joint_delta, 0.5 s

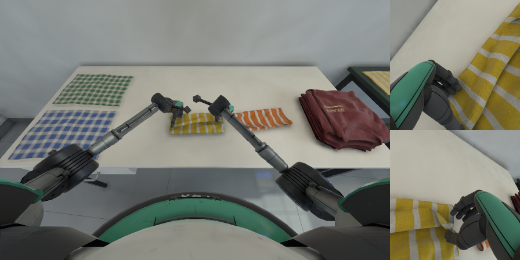R joints 26 17 -41 92 -9 -84 68, 523 -127 833, 3 -2 -100, 88 -48 4, 32, tips 15 23 124, 21 70 125, 4 70 125, -13 71 122, -28 73 109. L joints 38 25 -52 81 26 -56 27, 550 89 799, -3 1 -100, -95 30 3, 68, tips 6 27 115, 21 -56 125, 4 -56 125, -12 -57 121, -27 -59 109. Torso joints 326. Base. Head 0 54. Camera 93 0 1369, 54 0 -84, 0 -100 0

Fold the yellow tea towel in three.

R496496497472493528509499t500500500i500500500m500500500r500500500l500500500 L500500500499500500500499t500500500i500500500m500500500r500499500l500500500
